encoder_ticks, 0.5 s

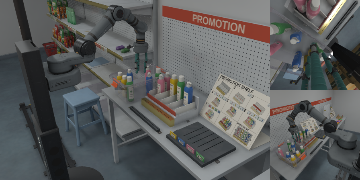R joints 10 -19 49 84 -18 62 5, 616 26 216, -10 -4 -99, -20 -98 5, 55. Torso joints 901. Base. Camera -271 -1465 944, 44 78 -45, 86 -51 -5
2167,1831,2602,3002,1840,2756,2100,55,901,0,0,2048

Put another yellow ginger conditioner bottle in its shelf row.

2090,1790,2600,3077,1886,2748,2281,55,901,0,0,2048
